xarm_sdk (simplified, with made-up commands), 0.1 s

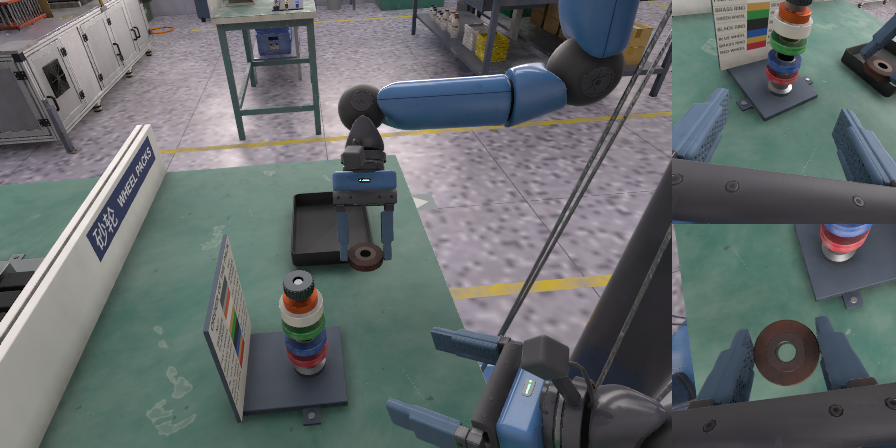R 376 -230 100, 33 56 -76, 86 -50 1, 55. L 445 -8 130, 40 -85 -35, -90 -43 0, 93. Camera 634 171 531, -36 -70 -62, -87 49 -4
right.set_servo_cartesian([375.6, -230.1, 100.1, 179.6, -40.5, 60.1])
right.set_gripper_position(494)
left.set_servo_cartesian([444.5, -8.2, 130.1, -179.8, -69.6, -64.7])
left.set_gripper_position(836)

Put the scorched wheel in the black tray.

right.set_servo_cartesian([366.3, -279.7, 99.1, 179.5, -40.2, 60.1])
right.set_gripper_position(404)
left.set_servo_cartesian([444.4, -8.4, 130.1, -179.7, -69.7, -64.8])
